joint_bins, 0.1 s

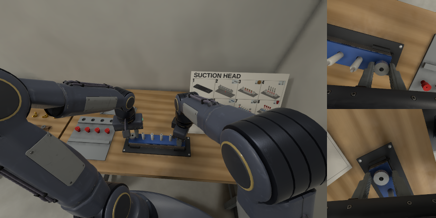R joints -64 49 -33 94 10 56 126, 391 77 63, 0 0 -100, -100 7 0, 43. L joints 9 5 1 124 -25 51 -145, 329 284 65, 0 -1 -100, -45 90 -1, 29. Torso joints 446. Base. Camera 46 30 632, 63 24 -74, 36 -93 0

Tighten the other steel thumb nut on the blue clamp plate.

128 128 128 128 128 128 128 102 128 128 128 128 128 128 128 94 128 128 128 128
